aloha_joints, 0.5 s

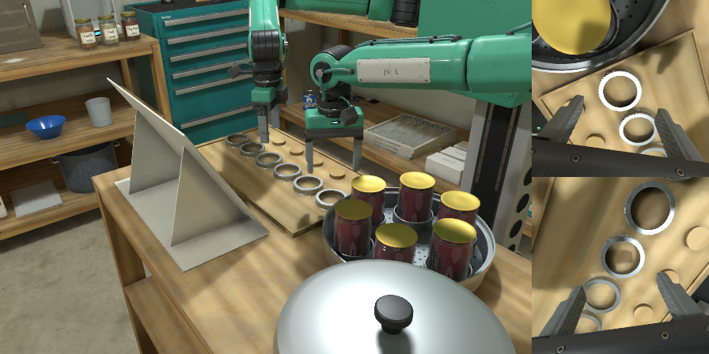R joints 100 47 -108 105 -86 78 -71, 572 -236 884, -1 0 -100, -79 -62 1, 84. L joints 94 17 -100 93 93 -82 131, 577 4 884, 0 1 -100, 83 -56 -1, 84. Torso joints 565. Base. Camera 1136 624 1326, -47 -74 -49, -83 56 -5
[1.642, 0.304, -1.740, 1.620, 1.624, -1.430, 2.280, 0.76, 1.748, 0.813, -1.884, 1.835, -1.497, 1.365, -1.241, 0.76, 0.565, 0.000, 0.000, 0.000]

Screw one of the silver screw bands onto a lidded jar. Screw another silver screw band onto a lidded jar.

[1.570, 0.281, -1.769, 1.600, 1.561, -1.377, 2.368, 0.76, 1.674, 0.827, -1.911, 1.815, -1.570, 1.300, -1.251, 0.76, 0.565, 0.000, 0.000, 0.000]
